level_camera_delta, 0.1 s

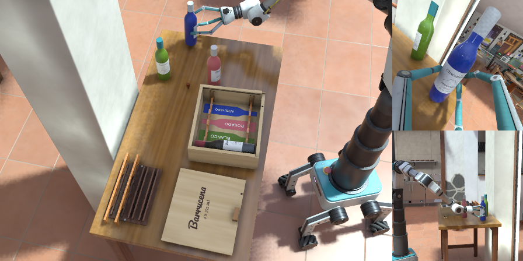R -64 1498 1491, -97 20 -13, -14 -3 99, 47, tips 0 -50 198, 14 14 196, -16 13 197. Base. Camera 1611, -2 85 52, 100 3 0

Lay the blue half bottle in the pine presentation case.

R484452472520486490485t500544490i498471493m503471493 B500500500
